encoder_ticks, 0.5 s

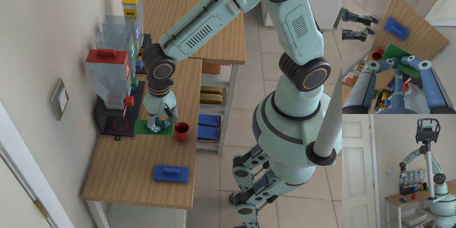R joints -25 17 105 -3 52 24, 423 194 1051, 1 1 -100, 100 4 1, 10, tips 0 -11 146, 13 7 146, -12 6 146. Torso joints 302. Base. Camera 317 843 1878, 7 -64 -76, -99 -10 -1
1769,2244,3239,2018,2640,2319,10,0,-11,146,13,7,146,-12,6,146,302,0,0,2048

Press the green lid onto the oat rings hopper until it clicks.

1879,2157,3167,2029,2797,2205,0,0,3,137,-8,-4,132,9,-5,133,302,0,0,2048
